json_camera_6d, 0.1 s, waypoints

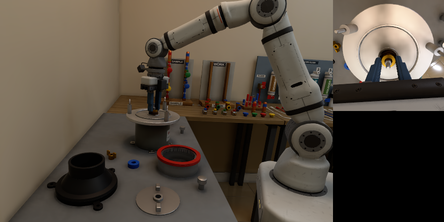R -50 -14 849, -7 97 25, 63 -15 77, 30. Camera 1175, 6 -97 -25
{"arm": {"position": [-0.050, -0.014, 0.849], "rotation": [-0.778, -0.205, 0.594, 0.625, -0.152, 0.765], "gripper": 0.030}}

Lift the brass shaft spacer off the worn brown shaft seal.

{"arm": {"position": [-0.049, -0.013, 0.849], "rotation": [-0.779, -0.204, 0.593, 0.624, -0.152, 0.767], "gripper": 0.000}}
